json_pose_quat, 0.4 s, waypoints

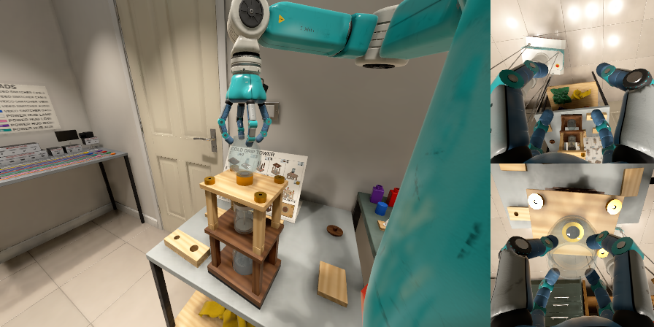R 373 -352 414, 1 1 -100, -82 57 0, 51, tips 0 -31 123, 31 0 122, 0 33 122, -33 0 123. L 307 320 534, 1 0 -100, 63 77 0, 77, tips 0 45 123, 45 0 123, 0 -46 123, -46 0 123. Base. Head -50 20. Camera 136 -71 486, 61 -72 -34, -77 -64 0
{"right": {"position": [0.373, -0.352, 0.414], "rotation": [0.008, -0.464, 0.886, 0.002], "gripper": 0.051, "thumb": [0.000, -0.031, 0.123], "index": [0.031, 0.000, 0.122], "middle": [0.000, 0.033, 0.122], "ring": [-0.033, 0.000, 0.123]}, "left": {"position": [0.307, 0.320, 0.534], "rotation": [0.003, 0.336, 0.942, 0.000], "gripper": 0.077, "thumb": [0.000, 0.045, 0.123], "index": [0.045, 0.000, 0.123], "middle": [0.000, -0.046, 0.123], "ring": [-0.046, 0.000, 0.123]}, "base": [0.000, 0.000, 0.000], "head": [-0.871, 0.348]}

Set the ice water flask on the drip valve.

{"right": {"position": [0.373, -0.353, 0.412], "rotation": [0.007, -0.464, 0.886, 0.002], "gripper": 0.069, "thumb": [0.000, -0.043, 0.123], "index": [0.043, 0.000, 0.122], "middle": [0.000, 0.044, 0.122], "ring": [-0.044, 0.000, 0.123]}, "left": {"position": [0.307, 0.320, 0.535], "gripper": 0.078}, "base": [0.000, 0.000, -0.001]}
